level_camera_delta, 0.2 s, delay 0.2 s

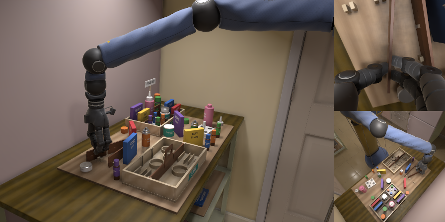R -251 510 947, 0 100 1, 70 0 -72, 0, tips 0 -11 175, 15 10 177, -15 10 177. Base. Camera 568, 2 34 94, 100 -5 0

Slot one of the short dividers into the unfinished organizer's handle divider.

R503434500500502500500t500532479i500475486m500474486 B500500500
